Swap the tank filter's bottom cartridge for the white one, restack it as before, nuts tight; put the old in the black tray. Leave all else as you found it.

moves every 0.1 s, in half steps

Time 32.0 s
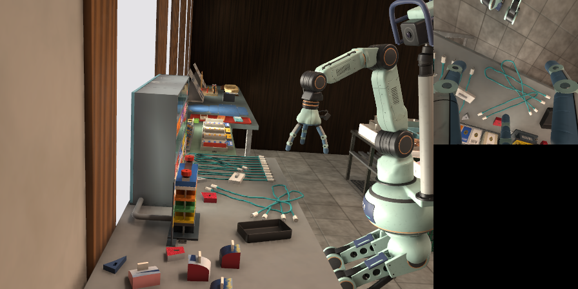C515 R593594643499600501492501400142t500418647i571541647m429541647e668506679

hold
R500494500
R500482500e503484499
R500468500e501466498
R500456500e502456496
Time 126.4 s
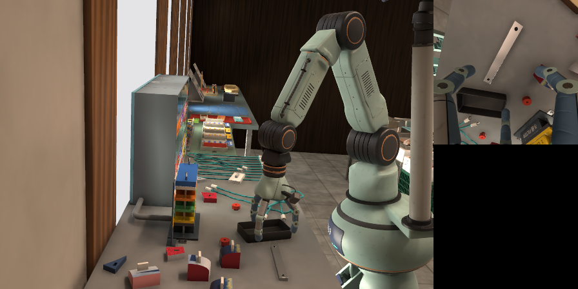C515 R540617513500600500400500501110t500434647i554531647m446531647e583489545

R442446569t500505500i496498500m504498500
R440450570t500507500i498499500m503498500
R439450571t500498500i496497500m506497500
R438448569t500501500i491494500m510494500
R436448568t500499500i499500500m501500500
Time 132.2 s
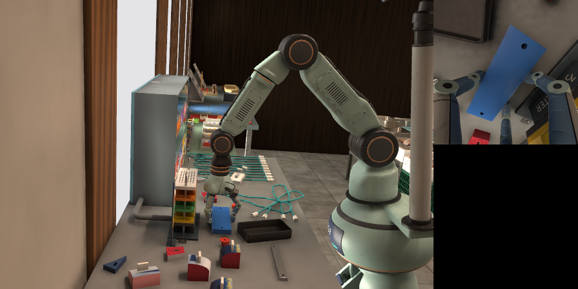C515 R509638562501600500400501501072t500452647i536521647m464521646e559504563

R500510500
hold
Rm502494499
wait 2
Rt500504500i499497500m501497500
Rt500500501i501500500m501500500
Rt500498500i502501500m498501500
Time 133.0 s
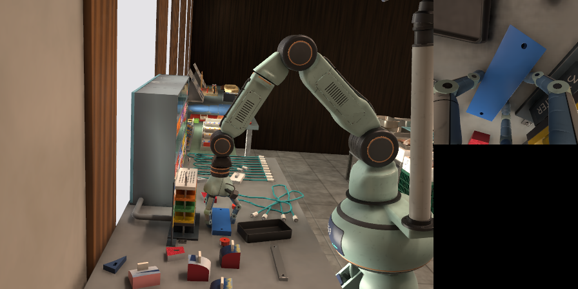C515 R508638562500600500400500501072t500450647i536521647m464521646e558505563

Rt500496500i504502500m496502500
Rt500492499i511506500m488506500
Ri513507499m487507500
Rt500499500i512507500m487506500
Ri505502500m491504500
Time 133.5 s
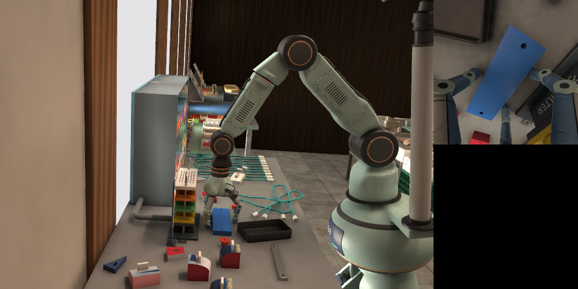C515 R508638562500600500400500501095t500443646i548528646m453528646e558505563

R500494500t500499500i503501500m490505499
R503480499i501500500
R503456499m499501500
R500428500m504498501
R500408500m505497501
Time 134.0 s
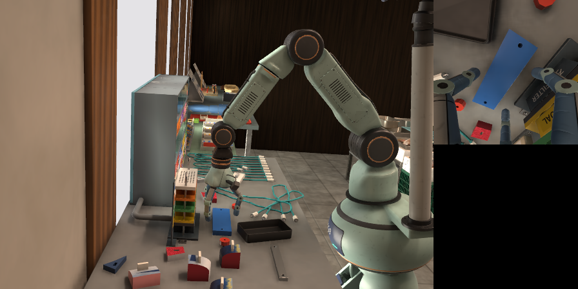C515 R509629562500600500400500501103t500442646i550529647m446531646e564499563

R500400500
R497398496500500500500m502499500
R492396493
R483402482
R466416466
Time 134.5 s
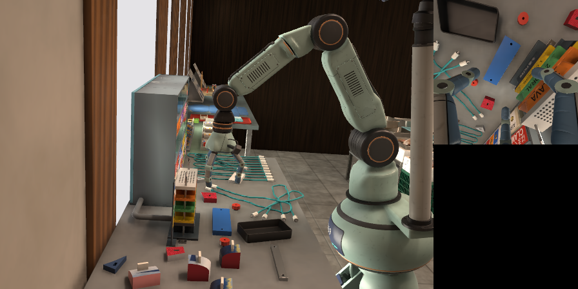C515 R507601560499600500400499501100t500442646i551529647m449529646e579489563

R444428461
R424438468
R415456481
R408472493
R421508498
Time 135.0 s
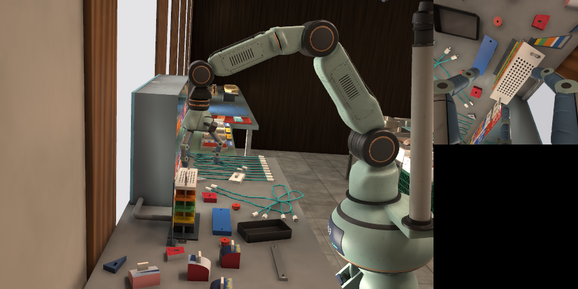C515 R487585554500600500400500501100t500442646i551529647m449529646e569496560

R452556501
R477572501t500501500i497499500m503499500
R493554501t500505500i493496500m507496500
R500532500t500501500i498499500m502499500
R502520501t500505500i494497500m506496500
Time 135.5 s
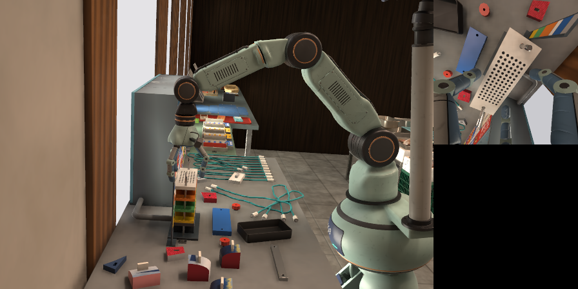C515 R480598554500600500400500501092t500445646i546527647m454527646e560503560

R500514500t500499500i499499500m501499500
Rt500503500i494496500m506496500
Rt500500501i502501500m498501500
Rt500505500i495497500m505497500
Rt500511500
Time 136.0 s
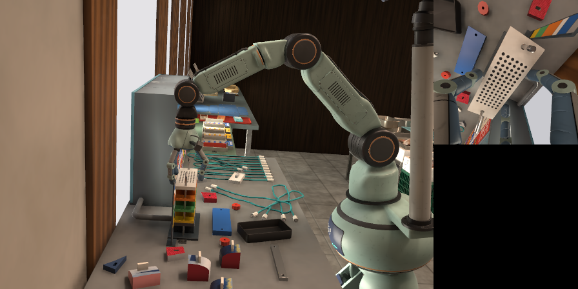C515 R480600554500600500400500501086t500447647i544525647m456525647e560504560

Rt500511500i491495500
Rt500501500i496498500m504498500
Rt500498500i501500500m504497500
Rm504497500
Rm504497500
Rt500504499i496497499
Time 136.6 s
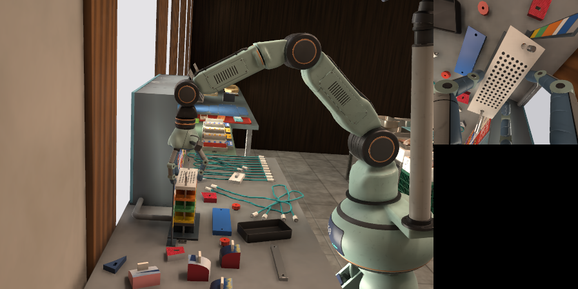C515 R480600554500600500400500501077t500450647i540523647m463522647e560504560

Rt500506499i492496499m505497499
R500496500
R500490500t500506500i495496500m505496499
R500482500i498496500
R500476500
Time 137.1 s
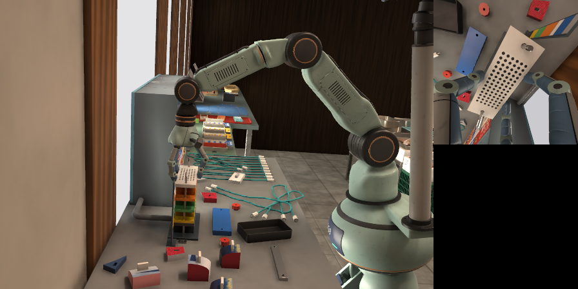C515 R480597554500600500400500501072t500451647i536522647m465522646e560503560

R500482500m503495499
hold
hold
hold
R500486500t500506499m501495499
R500468500
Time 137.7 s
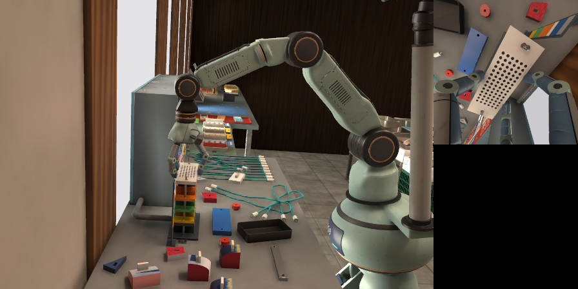C515 R480595554500600500400500501072t500451647i536521647m465521646e561502560

R500450500i496497499m503497499
R505442503
R531450514
R558466527
R579500534
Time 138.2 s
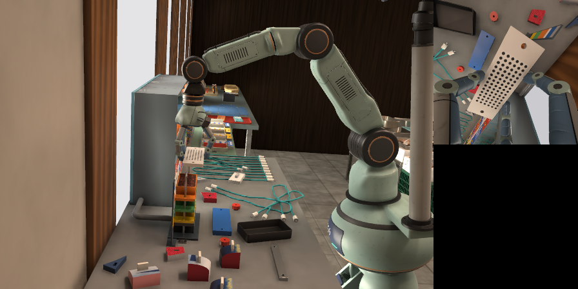C515 R487582557500600500400500501071t500451647i535522646m465522646e570495561

R583536536
R571568532
R555586525
R536598517
R520604509501500498500
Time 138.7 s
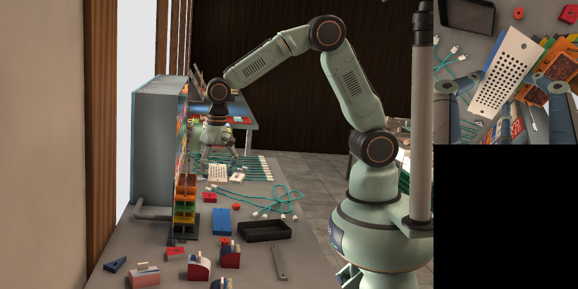C515 R504601564500600500400500501071t500451647i535522646m465522646e576491564

R510602503
R504596500i498496500
R502574501
R500548500
R500522500
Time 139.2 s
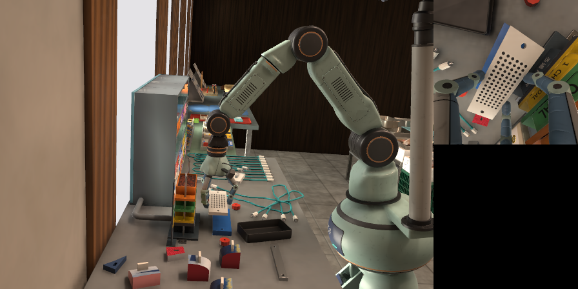C515 R505624565501600500400501501071t500451647i535522647m465522646e565499564

hold
hold
hold
R500500500
R504508497
R513524493497500501500
